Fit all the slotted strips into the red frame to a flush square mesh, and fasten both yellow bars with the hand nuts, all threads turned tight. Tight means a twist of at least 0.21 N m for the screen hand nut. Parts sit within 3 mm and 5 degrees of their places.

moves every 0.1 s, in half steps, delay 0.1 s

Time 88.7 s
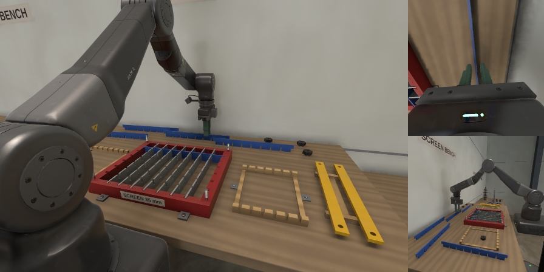C521 R499583458500600500530500595020e464474388

hold
R499502498
R500498500500500500480
hold
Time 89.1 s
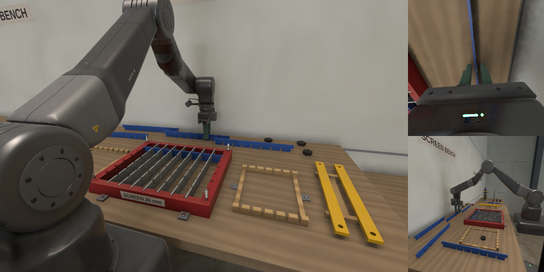C521 R499585458500600500530500595020e464475389

hold
hold
hold
hold
R499484498
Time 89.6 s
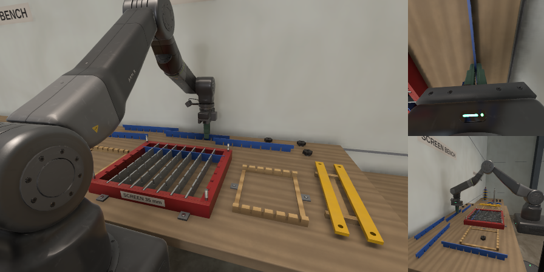C521 R499585458500600500530500595004e464475389

R499466498
R499436498
R498414493
R495412475
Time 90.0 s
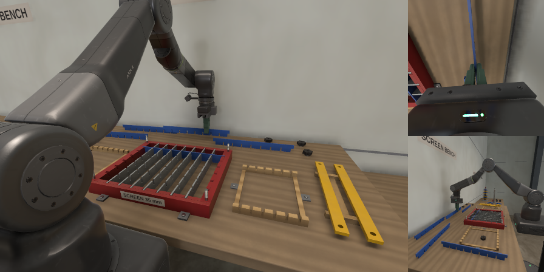C521 R499573457501600500530500595004e463469385

R490426451
R483450418500500500500
R478472391
R473488373499500498500
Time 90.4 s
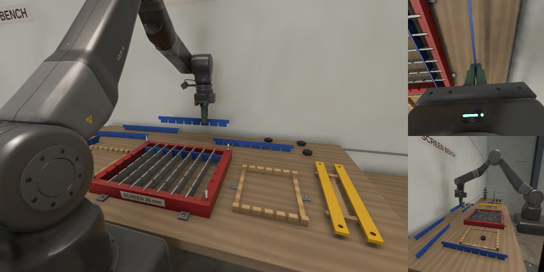C521 R496562442501600500530500595004e459453372

R471494366
R470496364499500498500
R473498367
R475506380498500499500
